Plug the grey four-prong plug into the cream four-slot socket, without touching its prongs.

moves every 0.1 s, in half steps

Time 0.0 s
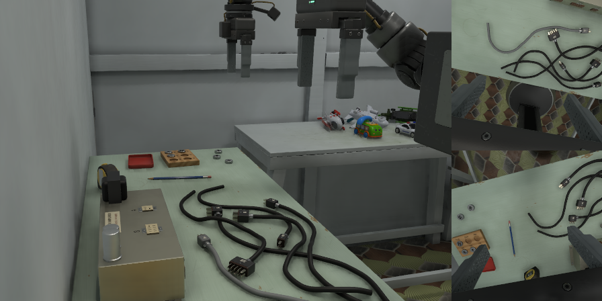C515 R509525521500600500525500403110e560458558 L535519403500600500475500597110e597455393

R500500500500500500460
R497502493500486502460e505494497
R491508486497464504460e507490493
R487514475495444505460e504492491
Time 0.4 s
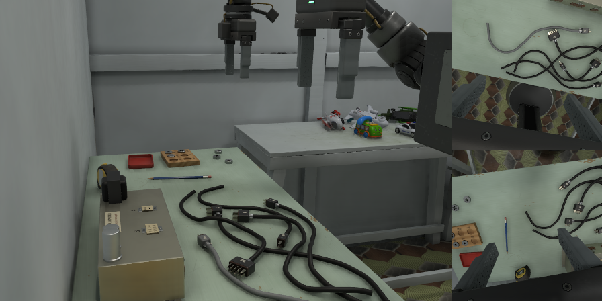C515 R508527520499600499541499409077e560457557 L535519403500600500475500597110e597455393

R483518470495430507460
R482520466496424509460
R480522466496420509473
R481520464498420510500
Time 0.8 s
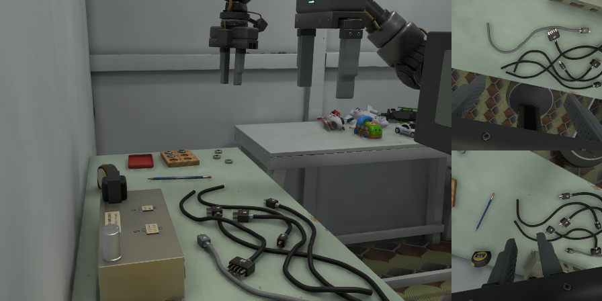C515 R504531512495600494582501443028e559457555 L535519403500600500475500597110e597455393

R481520464498422512500e485516493
R483520462500422512500e478524496
R483522462500422512500e476528497
R482520460501422515500e481524492
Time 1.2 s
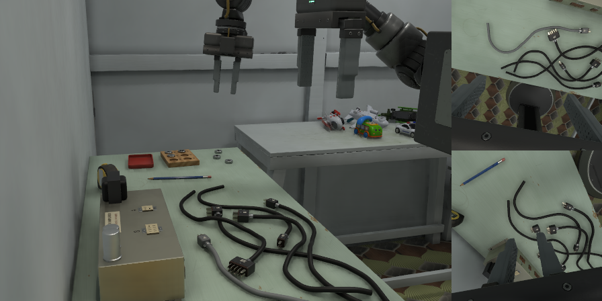C515 R501535506492599490599507489028e556461553 L535519403500600500475500597110e597455393

R481522460501422515500e482522490
R484522458503422515500e482520486
R484522458503422515500e487514483
R484522458505422517500e487518481
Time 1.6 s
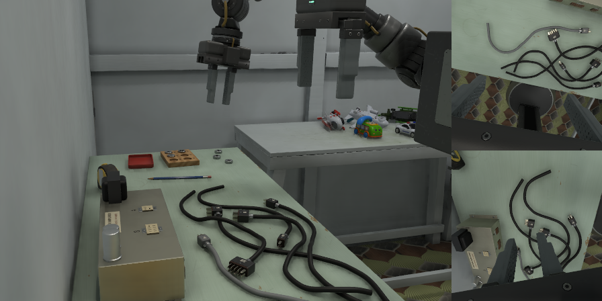C515 R497540496487598486585518550028e552465550 L535519403500600500475500597110e597455393

R484522458507422518500e488518479
R484524458507424518500e491512476
R484522456507424518500e489512473
R486524456509424518500e487518473
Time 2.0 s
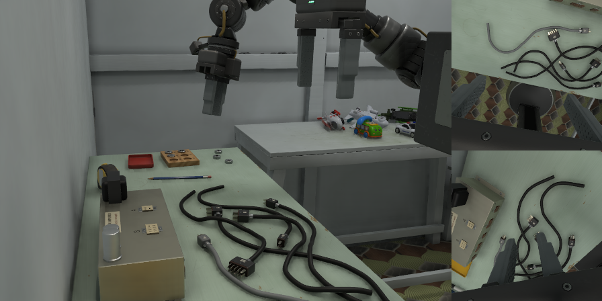C515 R493545487484597483544523587028e550468545 L535519403500600500475500597110e597455393

R487524455509422518500e488518469
R485524454511422518500e488520469
R485524454511422518500
R485524454512424521500e491520465
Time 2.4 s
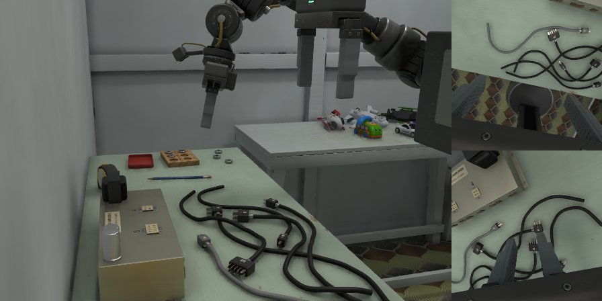C515 R490550478482596481488517598028e547472538 L535519403500600500475500597110e597455393

R487526453512424521500e491520462
R487526451513424519500e491526462
R487526451513424519500e492524458
R487526451515424519500e494526456
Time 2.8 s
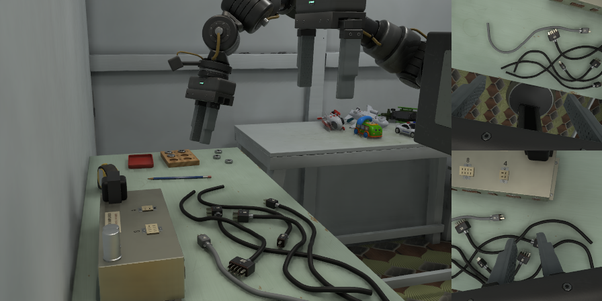C515 R488555468480596479437504578028e546477529 L535519403500600500475500597110e597455393

R487524451516424522500e495526454
R488526449516426522500e495530452
R488526447516424522500e498530451
R488528447517424520500e500532447
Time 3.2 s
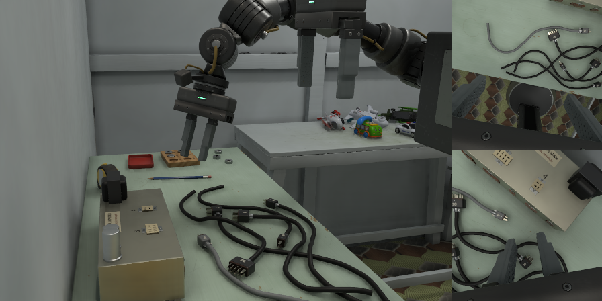C515 R485561457477595478407485534028e545483519 L535519403500600500475500597110e597455393

R488526447517426520500e503534445
R491524453515434517500e503534452
R491520462511446514500e503530462
R494512476508466510500e503520474
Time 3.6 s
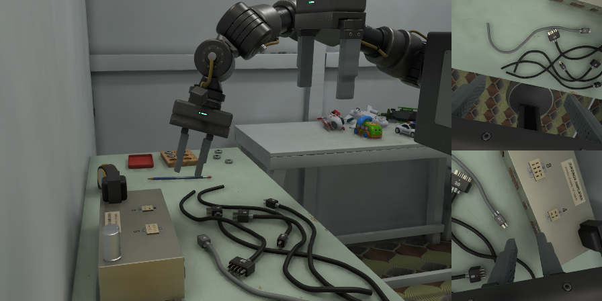C515 R483566448476594477404473490028e546490509 L535519403500600500475500597110e597455393

Re502508490
R500500498
hold
hold
R516526489505490497500
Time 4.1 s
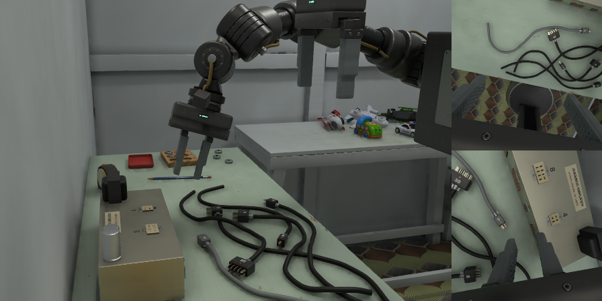C515 R483566447476594478405472487028e546491507 L535519403500600500475500597110e597455393

R531554478511480494500e505534464
R540582471518470491500e510564439
R538594475520466490500e516580428 L500500498
R532588482518468489500
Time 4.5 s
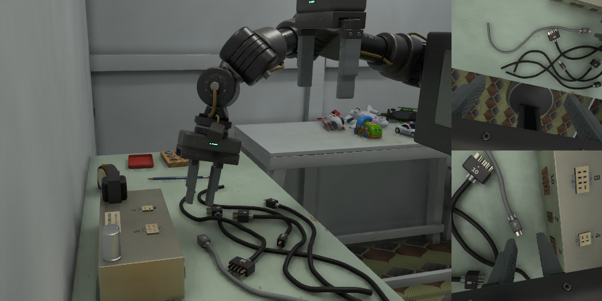C515 R490581442485598484408480466028e548502496 L535519403500600500474500597110e597455393

R520566490514476491500
R509536496507486495500
hold
hold
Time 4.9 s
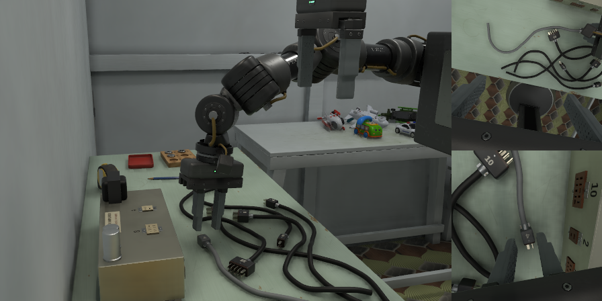C515 R493590441491599489412487454028e551510489 L535519403500600500475500597110e597455393

hold
hold
R498516500
R496532497
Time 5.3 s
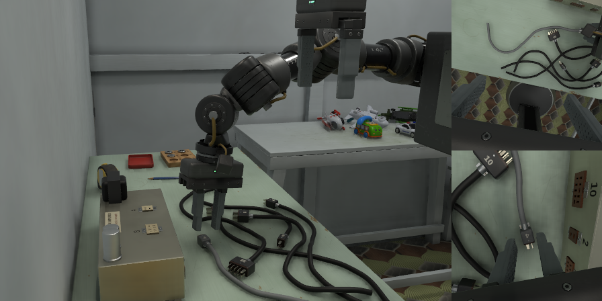C515 R492591441490599489412486455028e551511489 L535519403500600500475500597110e597455393

R498538498
R498528498
R498518498
R498510500
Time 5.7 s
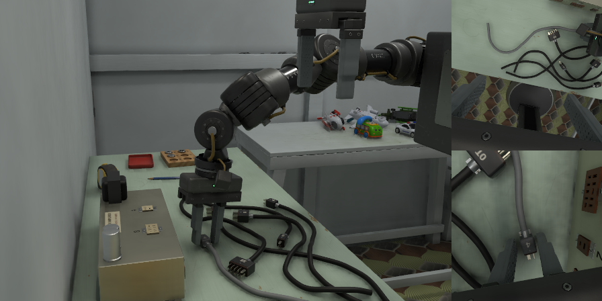C515 R492597440491599489412487455028e552517487 L535519403500600500475500597110e597455393

hold
hold
hold
R502500500500500500471
hold
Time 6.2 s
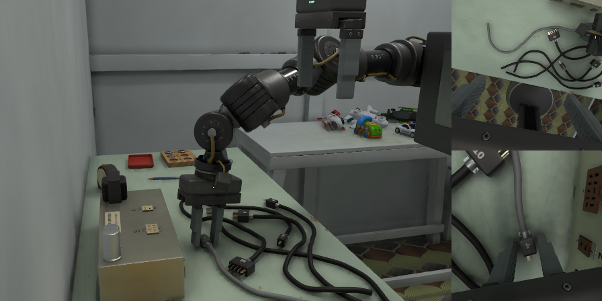C515 R492598440491599489412487455028e552517487 L535519403500600500475500597110e597455393

R500500500
hold
hold
hold
R500484500498502500500
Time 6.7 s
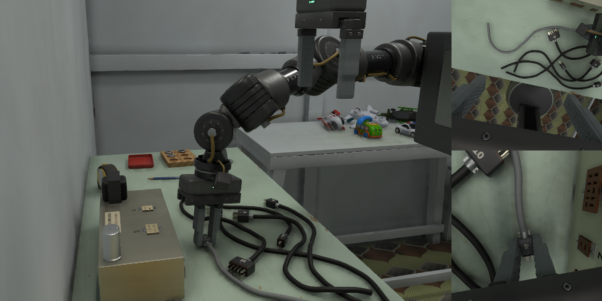C515 R492597441490599489412487455018e552517487 L535519403500600500475500597110e597455393

R496456499493506503500
R492442498484514507500
R490446498471524511500
R489456496464530515500
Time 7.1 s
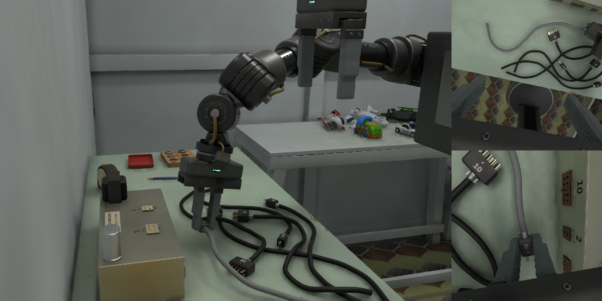C515 R491590440486598483410481462018e546507498 L535519403500600500475500597110e597455393

R483454495458532516500
R483458493458532516500
R481462494458534518500
R483468495458534518500
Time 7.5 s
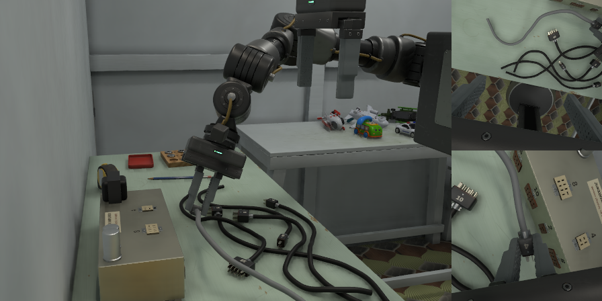C515 R487580439466585460408461496018e538504520 L535519403500600500475500597110e597455393

R480472498456534518500
R480474500456534518500
R478476500458534518500
R478476500458532518500
